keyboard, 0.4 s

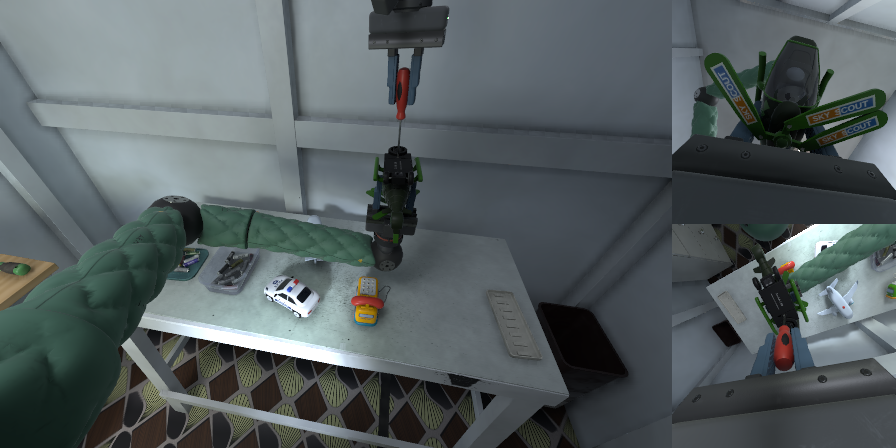R 115 131 508, 6 100 -3, -93 7 36, 22. L 124 295 488, 0 -100 0, -99 1 15, 57. Base. Head 9 39. Camera 689, 0 64 77, 100 0 0

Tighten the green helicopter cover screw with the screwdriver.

R> a5 r3 w2 i3 e44 l2 x22 L> a1 x10
